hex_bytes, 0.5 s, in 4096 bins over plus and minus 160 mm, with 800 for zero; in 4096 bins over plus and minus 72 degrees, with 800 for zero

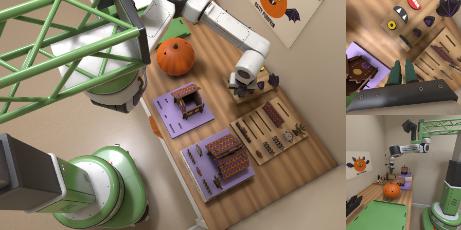R 268 922 471, 10 99 9, 98 -8 -16, 15. Base. Camera 1076, 0 93 37, 100 0 0

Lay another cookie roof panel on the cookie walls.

8EABE18747B75D64D1D6A800800800
